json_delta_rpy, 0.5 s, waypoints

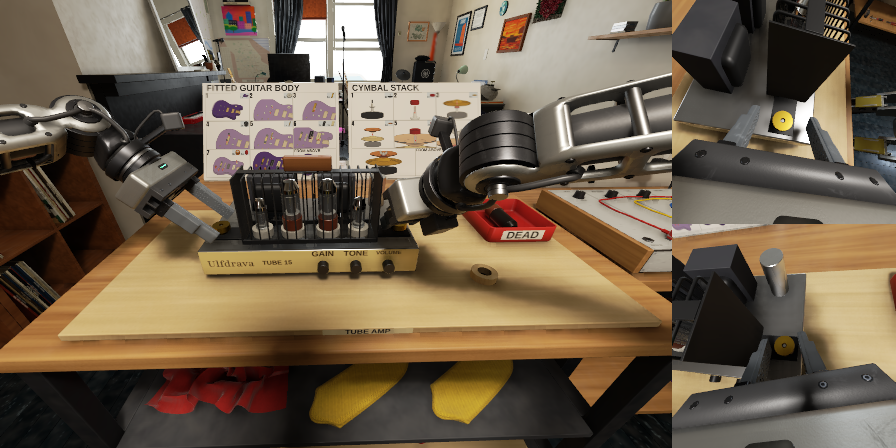R 525 -80 92, 66 24 -71, 34 -94 0, 38. L 503 216 92, 5 -71 -71, -100 -8 0, 66. Base. Head 3 30. Camera 131 5 310, 86 5 -50, 5 -100 0

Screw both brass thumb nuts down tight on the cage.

{"right": {"position": {"x": -20.8, "y": -44.1, "z": 64.8}, "rotation": {"roll": 0.0, "pitch": 0.0, "yaw": -0.1}, "grip": 0.60}, "left": {"position": {"x": -35.9, "y": 54.2, "z": 75.0}, "rotation": {"roll": 0.0, "pitch": -0.1, "yaw": 0.1}}, "head": {"pan": -0.1, "tilt": 0.0}}
